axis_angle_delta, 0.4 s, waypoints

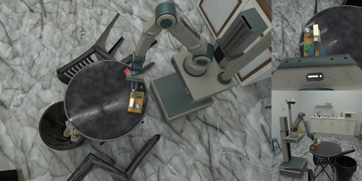R 503 4 812, 37 64 -67, 87 -49 0, 11. Base. Camera 647 394 2058, -12 -29 -95, -93 36 1

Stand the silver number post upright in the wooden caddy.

position: 0.0 0.0 0.0; rotation: -0.78 0.63 -0.01 0.3; gripper: 0.0
base: 0.0 0.0 0.0
